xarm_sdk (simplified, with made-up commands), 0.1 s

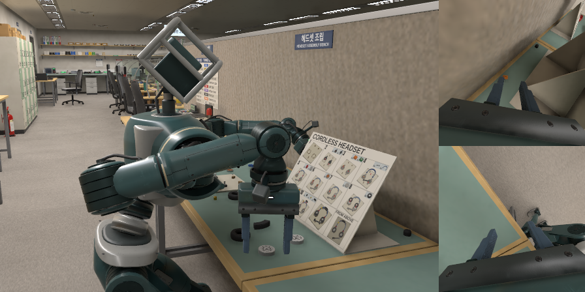R 117 -500 170, 0 0 -100, -94 35 1, 66. L 651 135 138, 40 -71 -58, -86 -50 2, 33. Base. Camera -191 -1155 517, 30 93 -21, 95 -31 0
right.set_servo_cartesian([117.4, -500.1, 169.8, 179.7, 0.1, -110.4])
right.set_gripper_position(508)
left.set_servo_cartesian([650.6, 134.6, 137.6, 178.0, -54.2, -58.3])
left.set_gripper_position(253)
base.move(0.0, 0.0, 0.0)

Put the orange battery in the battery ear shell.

right.set_servo_cartesian([117.5, -500.2, 169.6, 179.7, 0.1, -110.4])
left.set_servo_cartesian([686.4, 100.8, 101.0, 178.8, -55.2, -54.5])
base.move(-0.1, 0.1, 0.0)
